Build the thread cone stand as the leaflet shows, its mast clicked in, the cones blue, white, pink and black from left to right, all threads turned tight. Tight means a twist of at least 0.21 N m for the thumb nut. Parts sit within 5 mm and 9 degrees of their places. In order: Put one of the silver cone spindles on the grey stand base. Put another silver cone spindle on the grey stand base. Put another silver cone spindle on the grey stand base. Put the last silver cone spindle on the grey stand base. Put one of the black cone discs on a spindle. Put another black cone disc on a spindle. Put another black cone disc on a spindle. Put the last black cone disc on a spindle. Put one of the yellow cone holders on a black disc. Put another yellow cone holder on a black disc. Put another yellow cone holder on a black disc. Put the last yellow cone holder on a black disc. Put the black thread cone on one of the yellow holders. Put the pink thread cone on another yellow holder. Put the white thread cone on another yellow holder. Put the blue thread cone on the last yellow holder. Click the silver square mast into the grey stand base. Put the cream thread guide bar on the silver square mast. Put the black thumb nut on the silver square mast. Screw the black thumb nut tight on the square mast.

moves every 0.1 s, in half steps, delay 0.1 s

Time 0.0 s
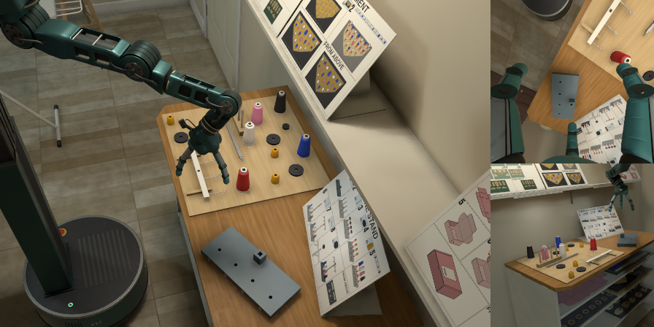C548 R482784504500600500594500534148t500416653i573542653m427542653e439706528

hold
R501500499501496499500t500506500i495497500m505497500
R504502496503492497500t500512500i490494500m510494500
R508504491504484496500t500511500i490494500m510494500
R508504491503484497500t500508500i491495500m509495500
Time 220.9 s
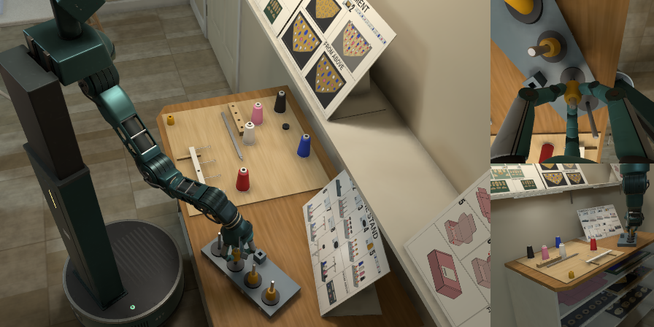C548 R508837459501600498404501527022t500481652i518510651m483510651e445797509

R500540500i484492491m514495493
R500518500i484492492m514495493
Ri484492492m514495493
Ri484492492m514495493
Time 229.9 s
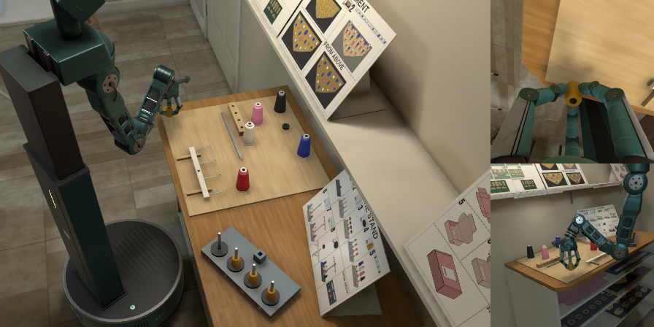C548 R438840629500600500508500400023t500481652i517510652m482510652e409825570

R503498497i484491492m514492493
R517496488500506500500t500512495
R534494477501512499500t500512494i484490491
R555492458500520497500
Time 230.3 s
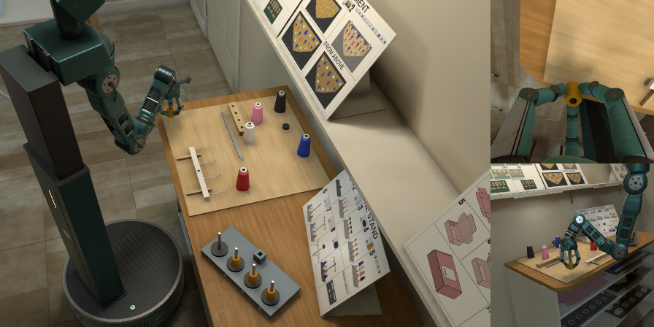C548 R440839627500600501506501400023t500482652i517510652m483510651e410824570

R570488443501528496500
R578486431503532494500
R580486424503534494500
R575486417500534494500
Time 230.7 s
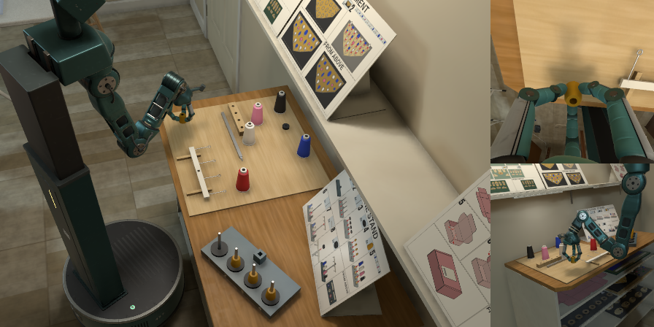C548 R454837615503600502486503401023t500482652i517510652m483510651e412825567

R568484413500532494500
R561484409498532493500
R557484405498534493500
R548486402498534493500
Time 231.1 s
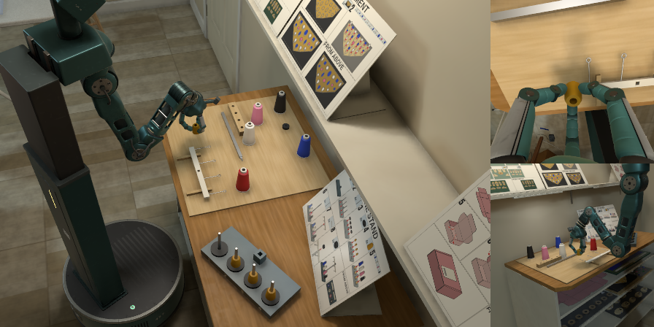C548 R470833594508600501460505408023t500482652i517510652m483510651e416825561

R541486398498534493500
R533486395497534494500
R528486394497534494500
R534488396497536494500
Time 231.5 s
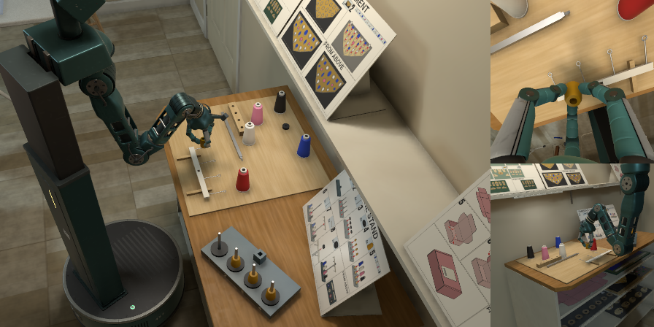C548 R476831575511599499442506419023t500482652i517510652m483510651e417825557

R541488398497536497500
R550490403499536501500
R555490409500538503500
R554490407501538504500
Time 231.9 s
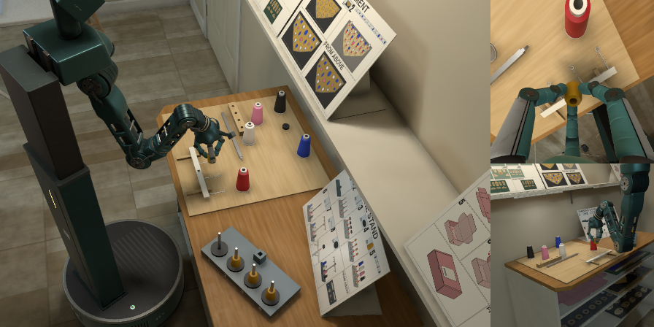C548 R485829554511599496423506437023t500482652i517510652m483510651e422823552

R550488403501538504500m515492493
R543486399501538504500
R537484396501538501500
R530482395501536501500
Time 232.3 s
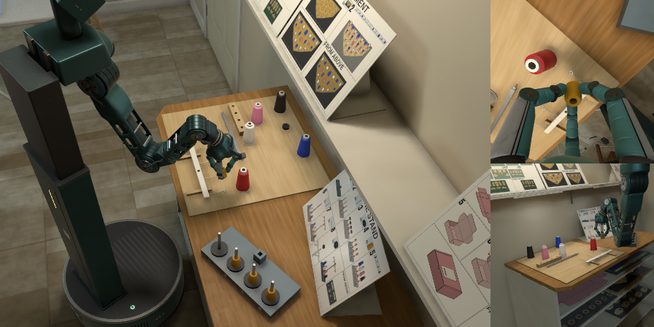C548 R495826534507600496408504461023t500482652i517510652m483510652e432819544

R523480394503536503500
R516478392503536503500
R509478391501534501500
R500478391501534501500
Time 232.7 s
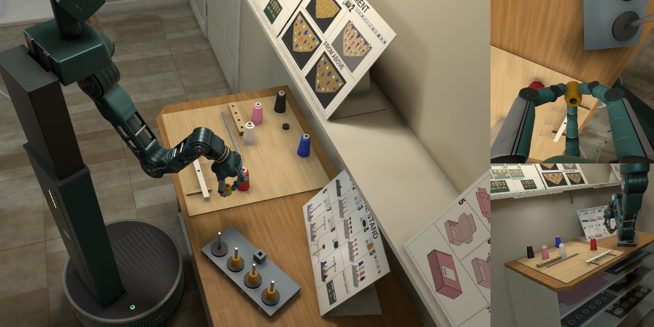C548 R500822512504600497401503486023t500482652i517510652m483510652e439813534

R494476391501534501500
R489474391501534501500m515492492
R483474394501532501500
R479478398501532501500
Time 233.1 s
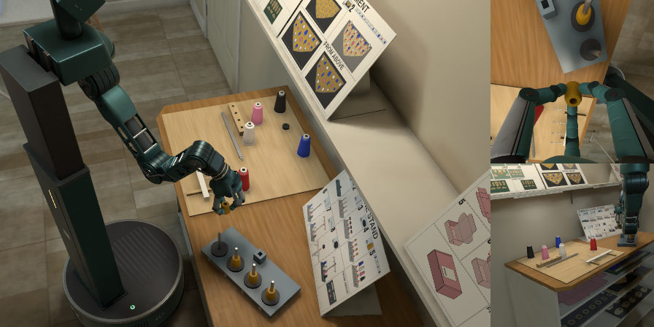C548 R498817489502600498401502510023t500482652i517510652m483510652e442807522

R478488408501528501500
R485510441500518503500
R493530476m515493492
R499528499m515493492
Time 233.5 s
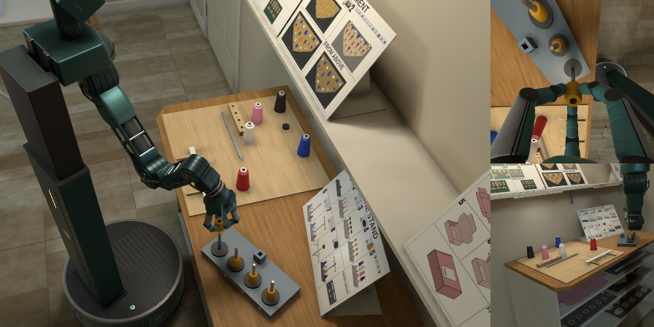C548 R494817473500600500404500527023t500482652i517510652m483510652e442802513

R501512501499500499500m515493492
Rm515493492
Rm515493492
R500502500i483490491m515493492
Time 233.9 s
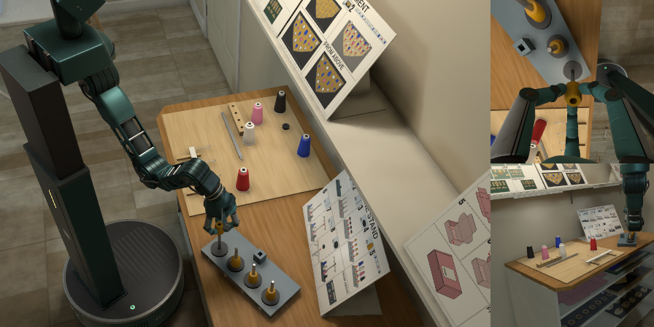C548 R494820473500600499404500527022t500482652i517510652m483510651e440803514

R501512501m515493492
R501522501497500500500m515493492
R501526501m515493492
R500530500m515493492
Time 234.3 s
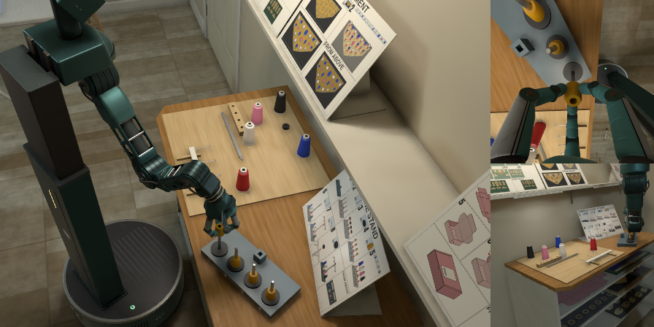C548 R495823473500600498404501527022t500482652i517510652m483510651e439805515

R499546499t500511495m515493492
R497564500m515493492
R499574501m515493492
R500574503500500500500m515493493
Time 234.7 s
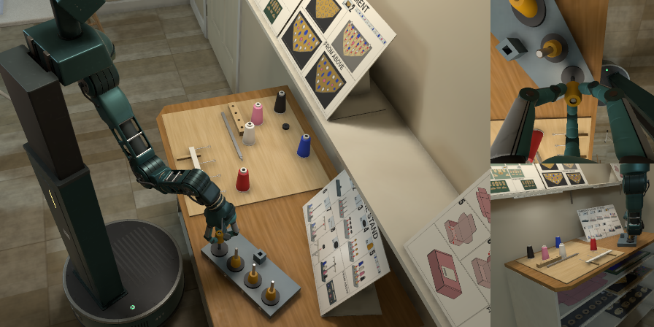C548 R494833473500600498404500527022t500482652i517510652m483510651e437808517

R501558501m515493493
R500540500m515493492
R500520500m516493492
Rm516493492
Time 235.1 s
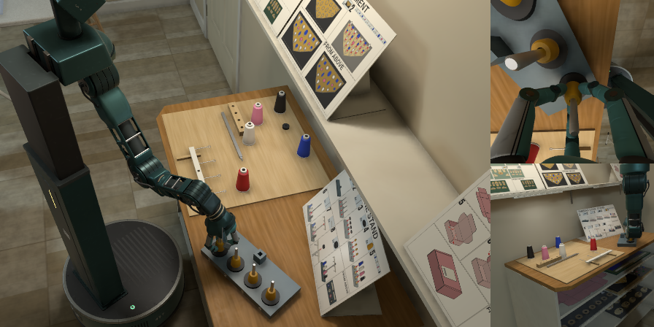C548 R495844473500600499404500527023t500482652i517510652m483510651e434811521

Rm516493492
Rm516493492
Rt500509497i487492494m512495495
Rt500503499i496497498m504498498
Rt500499500i501500500m499500500
hold
Rt500498500i501501500m499501500
Rt500498500i502501500m498501500
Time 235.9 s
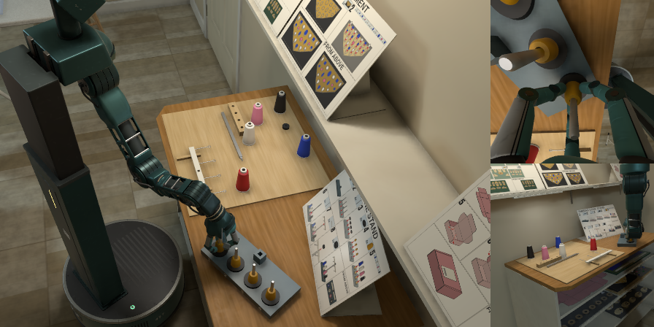C548 R495845473500600498404500527027t500479652i519511653m481511652e433812521

Rt500494500i505503500m495503500
Rt500494500m495503500
Rt500495500
hold
R500496500
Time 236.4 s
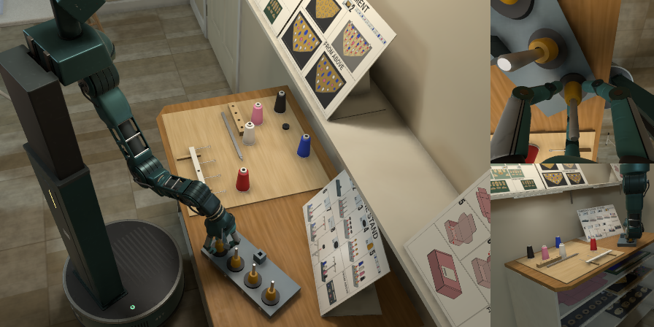C548 R494845473500600498404500527039t500473652i524514653m476514652e433812521

R500480500m500500501
R500460500
R500434500
R503416503500498500500t500497500i503501500m498501500
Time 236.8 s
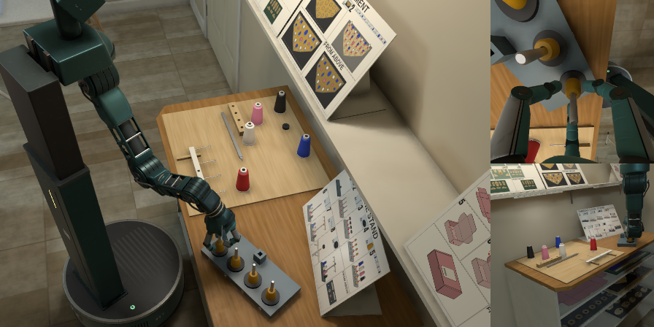C548 R494837473500600498404500527040t500472652i524514653m475514653e435810519

R514410520500494500500t500493500i506504500m494503500
R526418542501488499500
R539438566501482499500t500496500
R548458583500476497500
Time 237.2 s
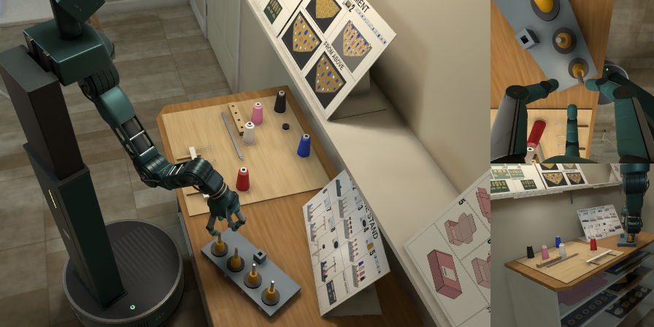C548 R498822479501600498402502521052t500466652i529517653m471517653e440806517

R551470594500474497500
R546472596500472497500
R542472597500472497500
R538472599500472497500
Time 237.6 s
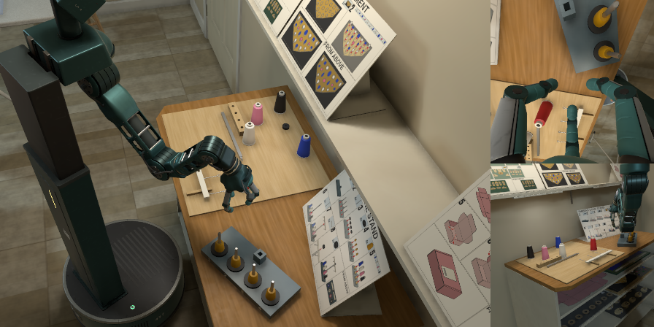C548 R509815501504600498400504499054t500465652i530517653m470517653e449804525

R532472601501474496500
R528474603501474496500
R530476601500474497500
R535476601500476497500
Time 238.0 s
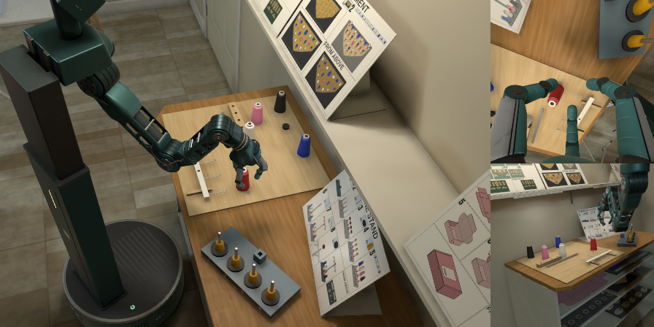C548 R515810519506600499402506483054t500465652i530517653m470517653e453803532

R542478600501482499500
R548482597501484499500
R545482597501486499500
R541482599501486499500
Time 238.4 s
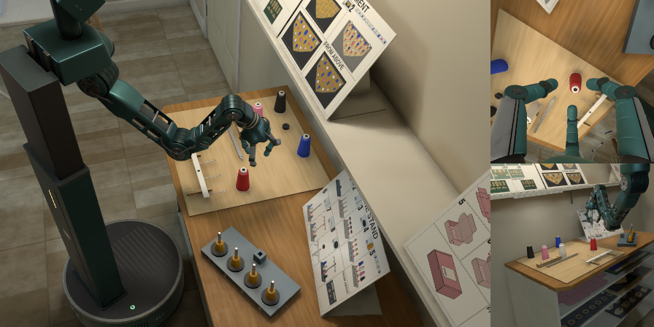C548 R525805542507600500405507468054t500465652i530517653m470517653e461798544

R535482599501486499500
R529484593501488499500
R522486575500490497500
R515490554500492497500
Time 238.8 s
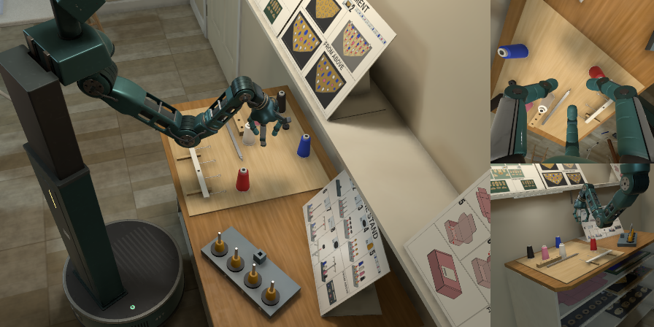C548 R531802560508600501408507461054t500465652i530517653m470517653e465795552

R507494527501496499500
hold
hold
hold
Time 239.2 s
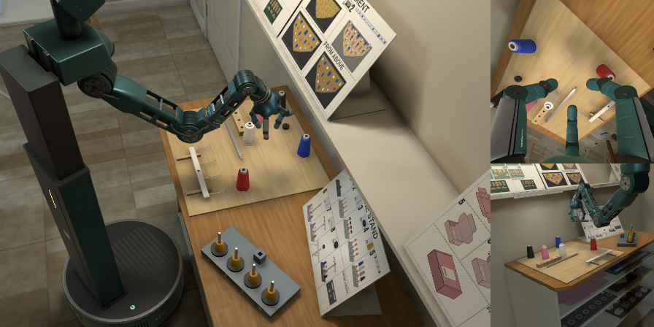C548 R532801565508600501409508459054t500465652i530517653m470517653e466793556

hold
R500508500e500508500
R500520500e500520500
R500534500e500534500
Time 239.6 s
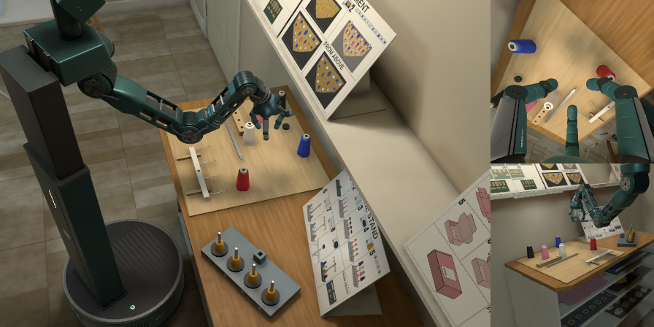C548 R532802565509600501409508459054t500465652i530517653m470517653e466793556

R500544500e497544500
R500556500e494550500
R500552500e496548501
R499544501e499544501
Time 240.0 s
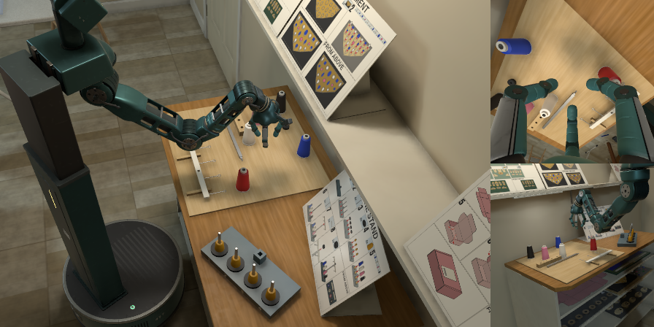C548 R532812565508600501409508459054t500465652i530517653m470517653e466802556

R500538500e500542500
R500540500e500542500
R500542500e500542500
R500542500e500542500
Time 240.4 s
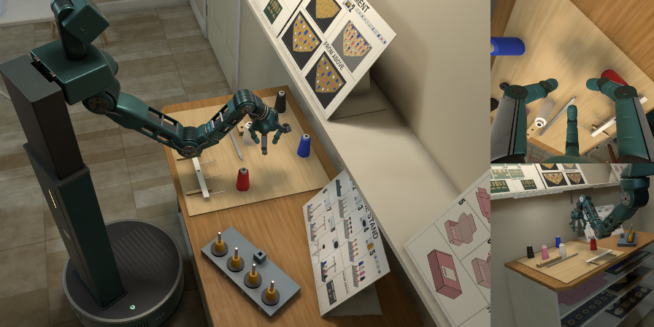C548 R532821565509600501409509459054t500465652i530517653m470517653e465811556

R500540500e500542500
R500540500e500542500
R500540500e500542500
R500542500e500542500
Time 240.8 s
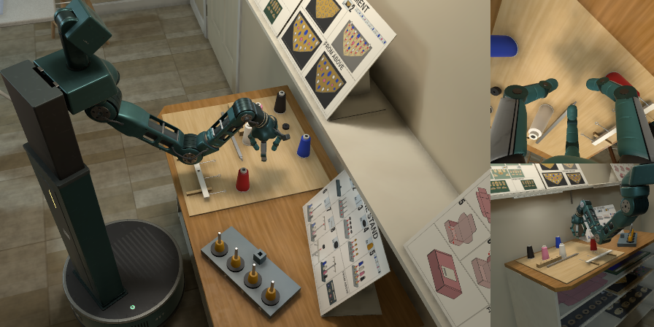C548 R532830565509600501409508459054t500465652i530517653m470517653e465820556

R500536500e503540500
R500524500e506532500
R500510500
hold
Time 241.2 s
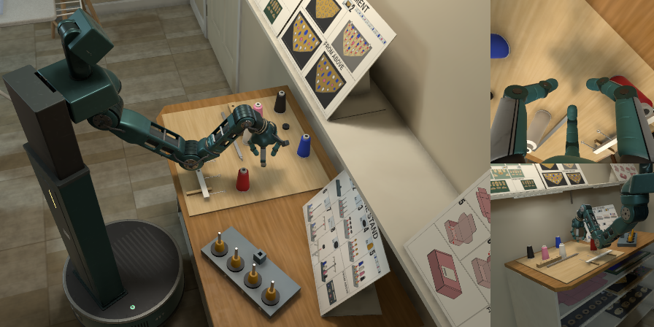C548 R532836565509600501409508459054t500465652i530517653m470517653e466828556

hold
hold
hold
R512498517501498499500
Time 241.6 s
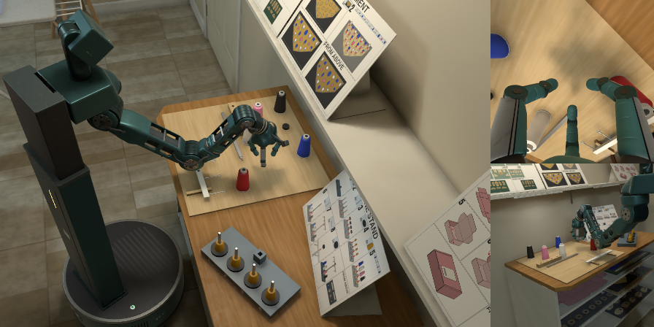C548 R532836565509600501409508459054t500465652i530517653m470517653e466828556

R523494536501494496500
R537488559501490496500
R548484574503486494500
R553482588504484493500
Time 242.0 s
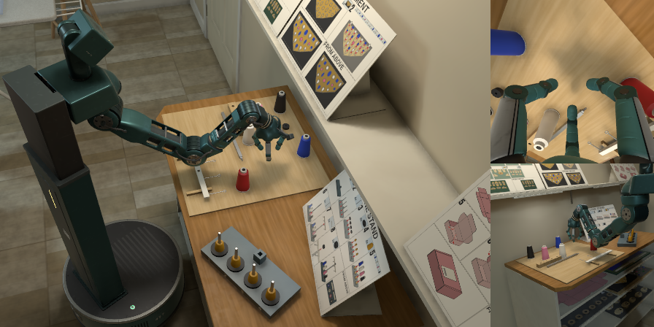C548 R538834573510599503412511454054t500465652i530517653m470517653e468825559

R551482594504484490500
R545482600504486490500
R539482603504486490500
R534480603506484491500
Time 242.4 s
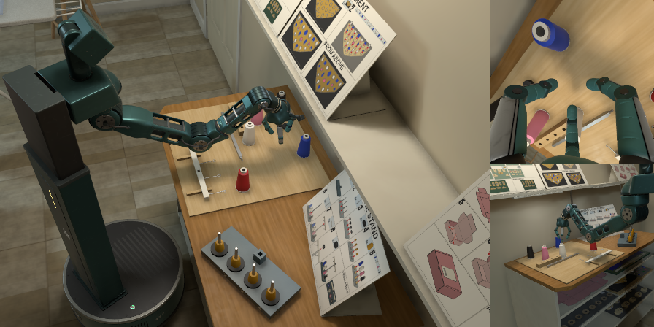C548 R548831593515599507418516445054t500465652i530517653m470517653e472817568

R530480604506484491500
R524480607506486491500
R515480610506486491500
R510480610504486490500
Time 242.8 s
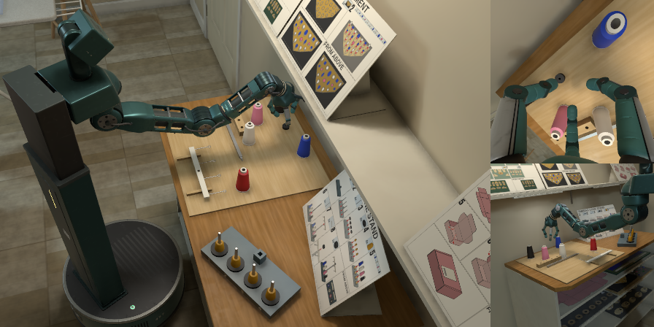C548 R554827615519597512425522438054t500465652i530517653m470517653e475807578

R504480610504486490500
R497480609506486491500
R490480608506486491500
R486486603504486493500
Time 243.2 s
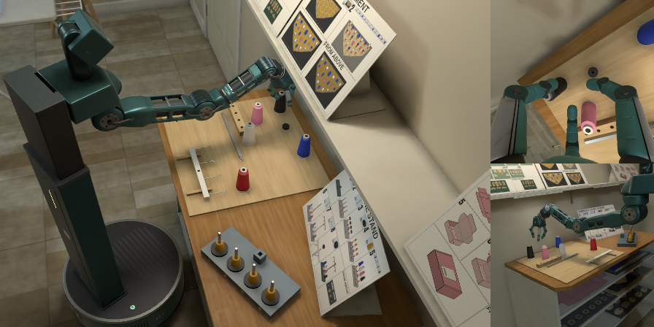C548 R554822641523596517434529430054t500465652i530517653m470517653e473794591

R484494594504488493500
R489514560
R496532524503498497500
R501528504
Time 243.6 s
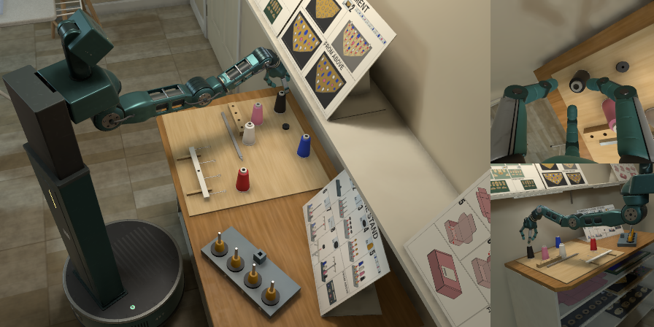C548 R552823654525595520439531427054t500465652i530517653m470517653e471789597

R501512499
R501500499
hold
R500500500
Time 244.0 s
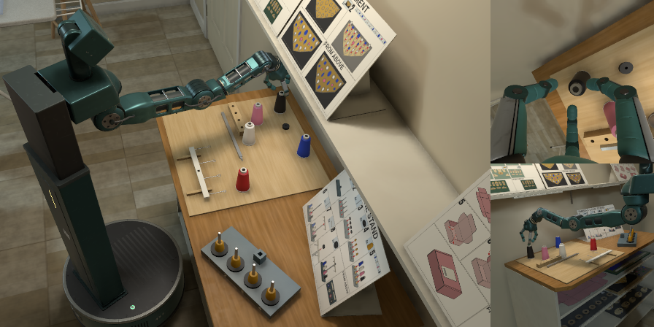C548 R552826654526594521439532427054t500465652i530517653m470517653e471791597

R500502500
R500514500
R499530499
R499546499
R500552500
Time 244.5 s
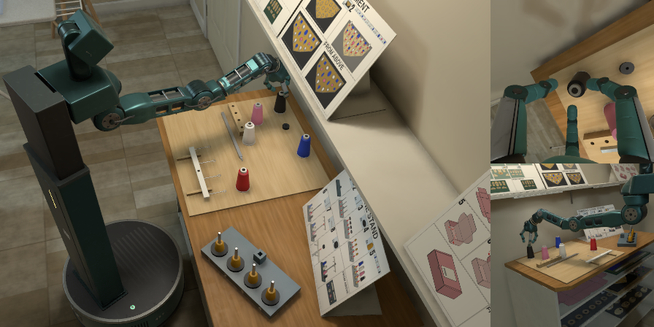C548 R552829654525595521439532427054t500465652i530517653m470517653e471793597

R500548500
R500536500
R500518500
R500506500
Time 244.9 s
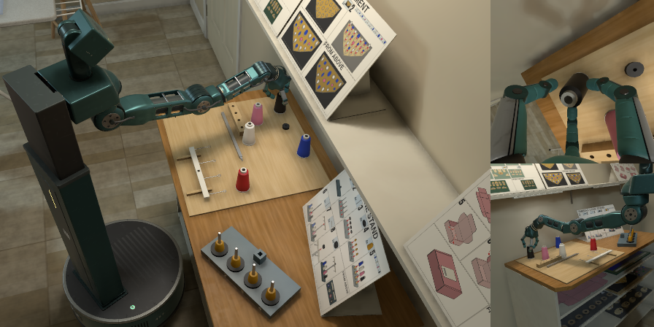C548 R552838654526594521439532427054t500465652i530517653m470517653e470797596

hold
Rt500503500i497498500m503498500
R500500500t500508500i492496500m508495500
Rt500512500i490494500m510494500
